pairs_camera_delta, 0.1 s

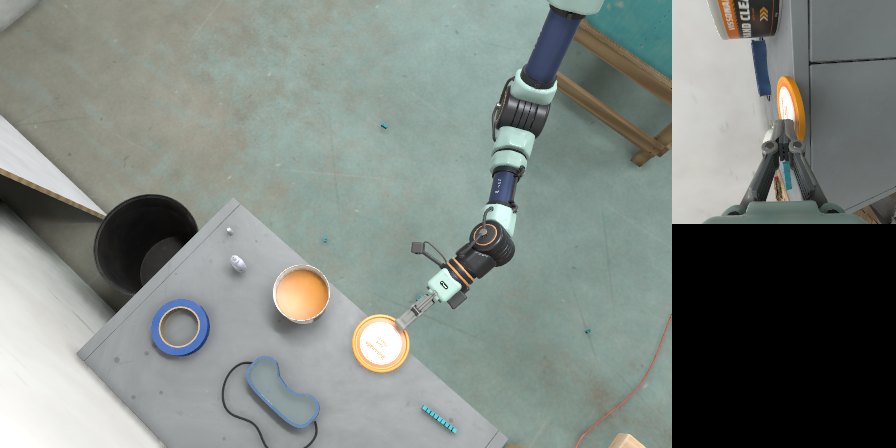R 135 195 1197, -74 67 10, 23 11 97, 0. Base. Camera 1230, 0 -30 -95

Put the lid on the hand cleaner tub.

position x=+15 y=-10 z=+9 rotation rx=-6.0 ry=-7.1 rz=+2.3 grip=+26 | base forward=+0 left=+0 turn_left=+0.0
